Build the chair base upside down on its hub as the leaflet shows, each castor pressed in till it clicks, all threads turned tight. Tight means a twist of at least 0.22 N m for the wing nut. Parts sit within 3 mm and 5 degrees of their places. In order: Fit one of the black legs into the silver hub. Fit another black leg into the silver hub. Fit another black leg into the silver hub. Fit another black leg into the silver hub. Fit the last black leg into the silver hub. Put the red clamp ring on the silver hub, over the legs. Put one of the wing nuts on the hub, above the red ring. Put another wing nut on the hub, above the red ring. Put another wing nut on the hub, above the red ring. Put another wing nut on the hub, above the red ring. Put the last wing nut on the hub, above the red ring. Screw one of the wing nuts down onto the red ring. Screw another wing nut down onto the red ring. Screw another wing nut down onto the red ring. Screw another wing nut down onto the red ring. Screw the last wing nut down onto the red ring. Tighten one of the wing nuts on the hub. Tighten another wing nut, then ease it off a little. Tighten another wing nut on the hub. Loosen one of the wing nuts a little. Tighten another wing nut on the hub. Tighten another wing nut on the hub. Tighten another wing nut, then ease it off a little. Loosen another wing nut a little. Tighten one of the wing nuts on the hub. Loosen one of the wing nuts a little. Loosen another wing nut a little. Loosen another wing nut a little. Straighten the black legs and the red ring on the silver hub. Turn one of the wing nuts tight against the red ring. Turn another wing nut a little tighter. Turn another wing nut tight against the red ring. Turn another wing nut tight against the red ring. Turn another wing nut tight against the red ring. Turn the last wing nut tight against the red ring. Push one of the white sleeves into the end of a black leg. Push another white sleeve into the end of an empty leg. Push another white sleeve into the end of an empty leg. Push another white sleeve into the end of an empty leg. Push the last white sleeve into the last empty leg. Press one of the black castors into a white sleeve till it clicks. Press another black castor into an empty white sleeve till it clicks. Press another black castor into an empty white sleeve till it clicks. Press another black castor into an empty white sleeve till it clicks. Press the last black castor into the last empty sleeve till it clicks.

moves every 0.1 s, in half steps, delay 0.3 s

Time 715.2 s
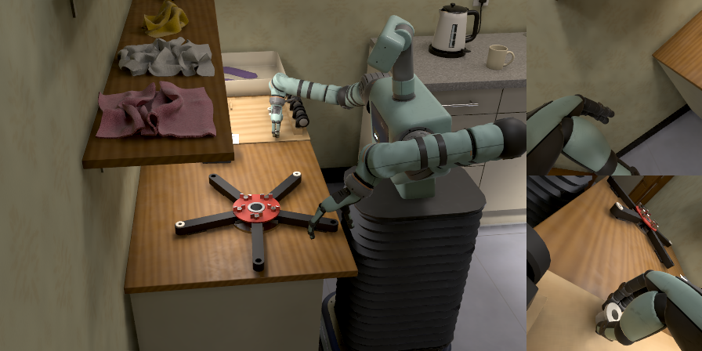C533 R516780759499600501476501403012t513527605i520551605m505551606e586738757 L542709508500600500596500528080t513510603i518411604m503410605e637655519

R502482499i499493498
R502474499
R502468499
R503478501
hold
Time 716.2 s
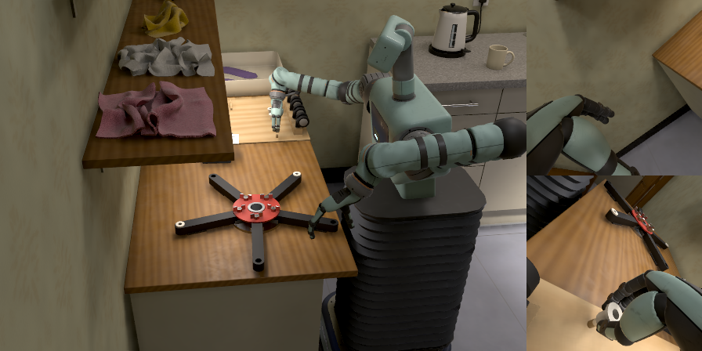C533 R516774759499600501476501403011t513527604i520551605m505550605e587735759 L542709508500600500596500528080t513510603i518411604m503410605e637655519

R456456433497500502500e465496495
R446474418498500504500
R442488411496500505500
R439494408
R437496405496502505500
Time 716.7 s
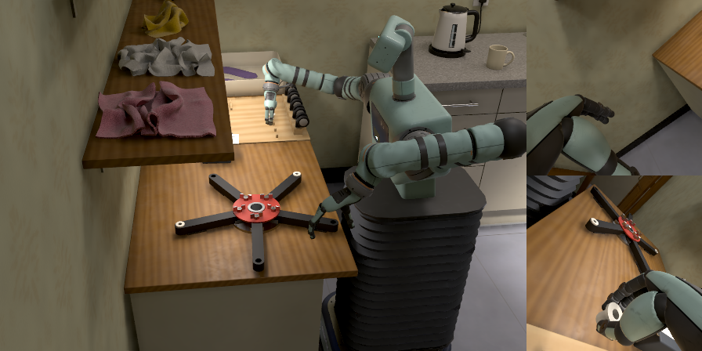C533 R509760749498600500476499403011t513527604i520551605m505550605e582730760 L542709508500600500596500528080t513510603i518411604m503410605e637655519

R437496405495502506500e436528456
R437496405495500506500e434526450
R437498405e434520446
R437498405496500505500
R437498405497500507500
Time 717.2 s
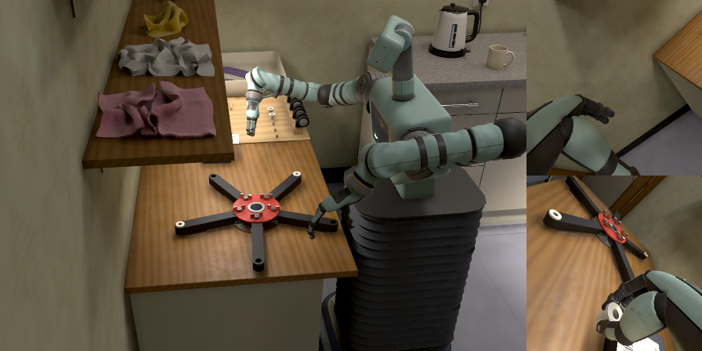C533 R490759721495600497476495403011t513527604i520551605m505550605e566735752 L542709508500600500596500528080t513510603i518411604m503410605e637655519

R437496405497502507500
R438498407496502505500
R438504407496500505500
R442512411497500507500
R452528426t500510497
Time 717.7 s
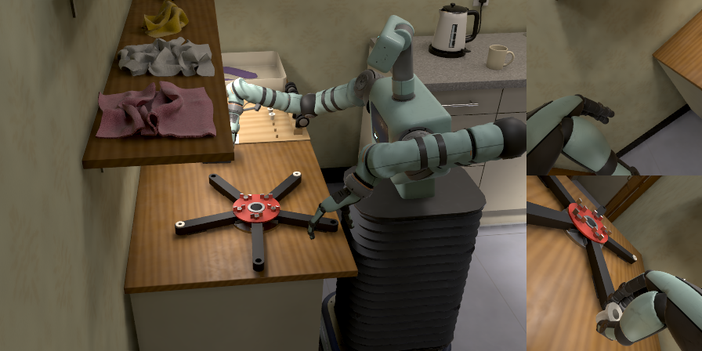C533 R472759694492599494476492403011t513527604i520551605m505550605e548738736 L542709508500600500596500528080t513510603i518411604m503410605e637655519

R464544444499500506500
R480546468
R493540486
R499522496
R503506501
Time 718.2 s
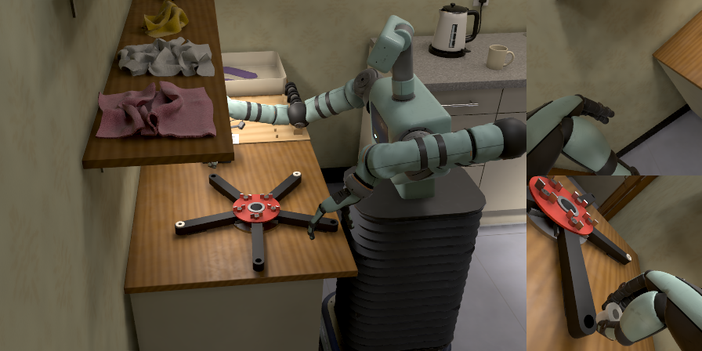C533 R458767674489599492477490403011t513527604i520551605m505550605e536738718 L542709508500600500596500528080t513510603i518411604m503410605e637655520

hold
hold
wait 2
R502496503
hold
hold
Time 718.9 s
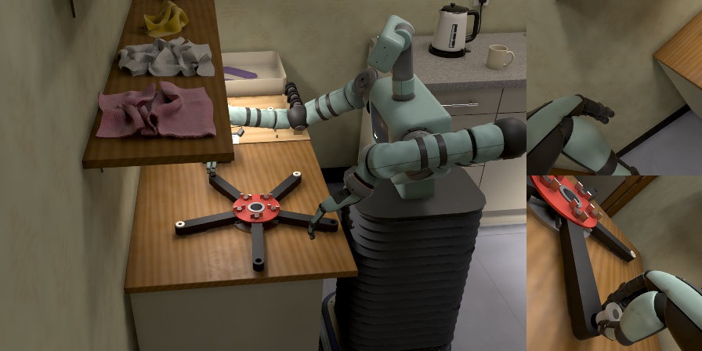C533 R457771673488599492476490403011t513527604i520551605m505550605e536740715 L542709508500600500596500528080t513510603i518411604m503410605e637655520

hold
R504502502499500503500
R506506501501500504500
R504504499501500504500
R503502501
R503502501
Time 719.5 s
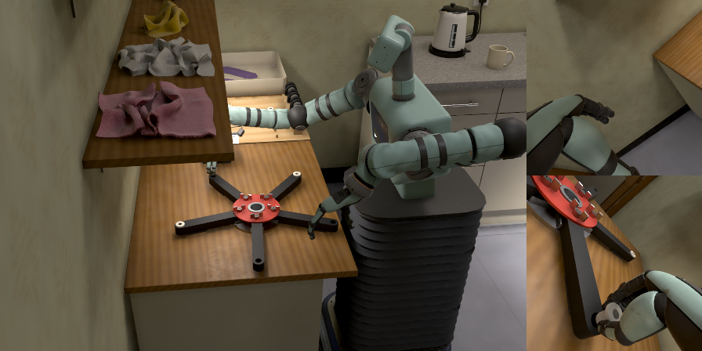C533 R458772674487599492476489403011t513527604i520551605m505550605e536740716 L542709508500600500596500528080t513510603i518411604m503410605e637655520

R501502502
R501502502
R503500501
R503500501
hold
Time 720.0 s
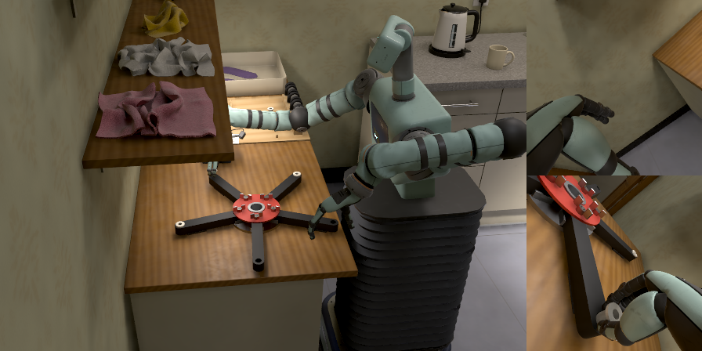C533 R458773674485599493477489403011t513527604i520551605m505550605e537742716 L542709508500600500596500528080t513510603i518411604m503410605e637655520

hold
Rt501507498i499495498m500496498
Rt500503499i500498499m500498499
Rt500499500i500501500m500501500
Rt500499500i500502500m500501500
Rt500498500i500502500m500502500
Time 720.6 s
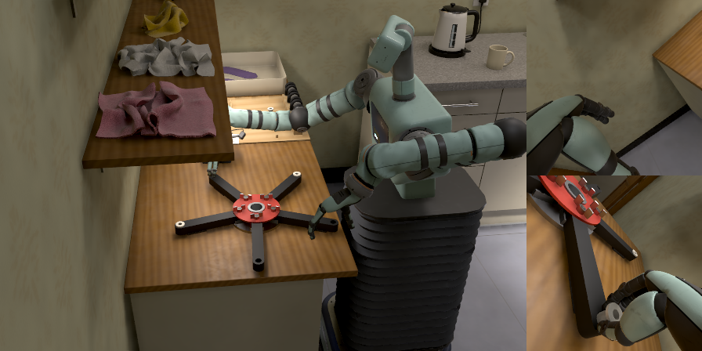C533 R458774674485599493477489403011t512527604i520550605m505550605e537742715 L542709508500600500596500528080t513510603i518411604m503410605e637655519

Rt500497500i500502500m500502500
Rt500493500i500506500m500507499
Rt500485500i500511500m500512499
Rt501481501i500511500m500511500
Rt501490500
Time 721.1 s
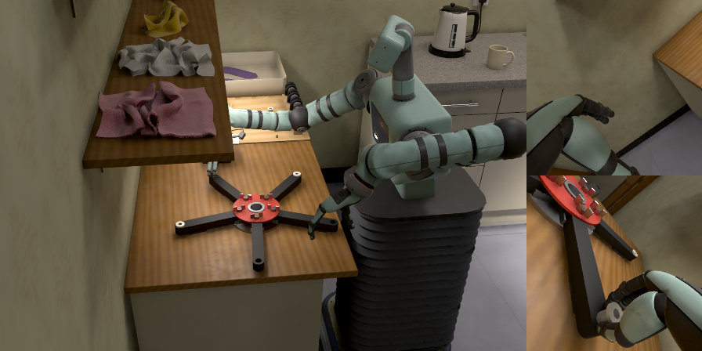C533 R458774673485599493477489403014t512526604i520553605m505553606e537742715 L542709508500600500596500528080t513510603i518411604m503410605e637655519

Rt500498500
Rt500502500
hold
hold
R501482502
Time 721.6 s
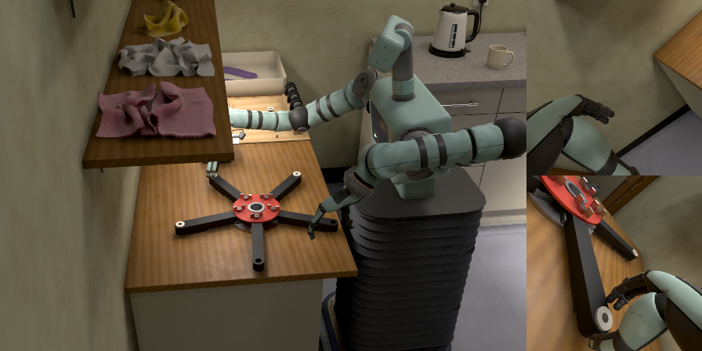C533 R458774674485599493477489403041t513512604i520566605m505566605e537742715 L542709508500600500596500528080t513510603i518411604m503410605e637655520

R501464502
R503444501
R503430501e486480505
R503434501
R501448502
R501470502
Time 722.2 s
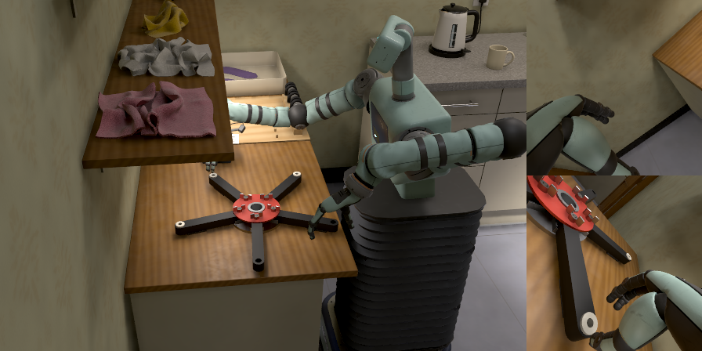C533 R458765674485599493477489403041t513512604i520566605m505566605e536739717 L542709508500600500596500528080t513510603i518411604m503410605e637655520

R503490501
hold
hold
B500499500
B500490500
B501476500
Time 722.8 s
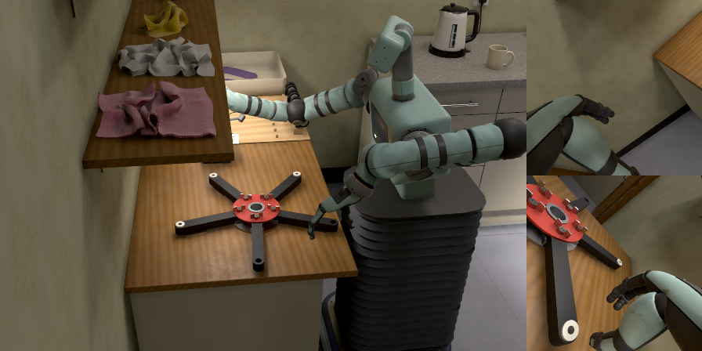C533 R458756674485599493477489403041t513512604i520566605m505566605e534736718 L542709508500600500596500528080t513510603i518411604m503410605e637655520

B501462500
B501454500
B501455500
B501464500
B500480500
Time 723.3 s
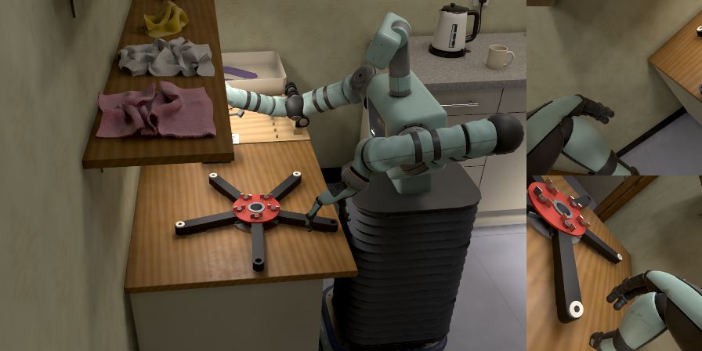C533 R456756685485599493477489403041t513512604i520566605m505566605e533736728 L540709520500600500596500528080t513510603i518411604m503410605e636655530

hold
hold
hold
hold
hold
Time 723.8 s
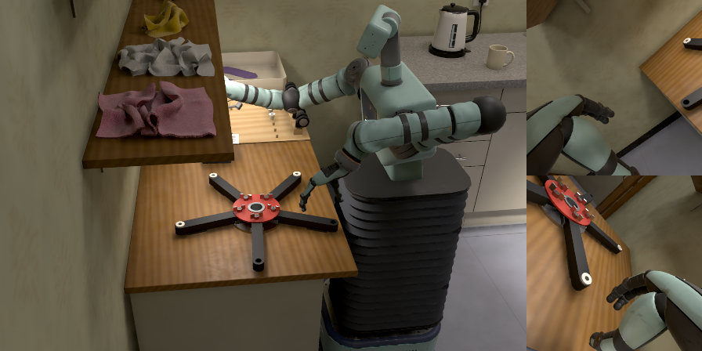C533 R455756699485599492477489403041t513512604i520566605m505566605e531736743 L539709533500600500596500528080t513510603i518411604m503410605e634655545

hold
hold
hold
R514498520500504500500
R524500546502508499500
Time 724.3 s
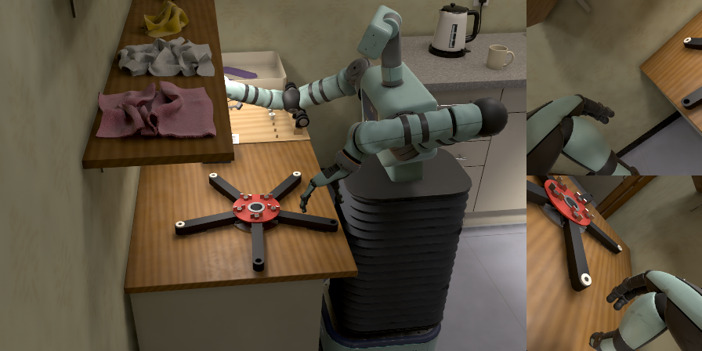C533 R455757699485599492477489403041t513512604i520566605m505566605e531736743 L539708534500600500596500528080t513510603i518411604m503410605e634655545

R534502571501510497500
R540504587501512497500
R547504596501514494500
R550504601501514494500
R551504603501514494500e558504557
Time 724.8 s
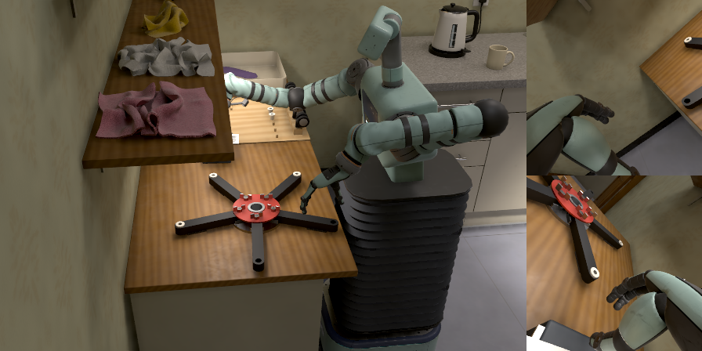C533 R460757710486599494470490405041t513512604i520566605m505566605e537738751 L539709533500600500596500528080t513510603i518411604m503410605e634655544

R550506604501516494500i500501500m500501500
R550506604502516496500
R551504603502516496500
R551504603501516494500
R550506604501516494500
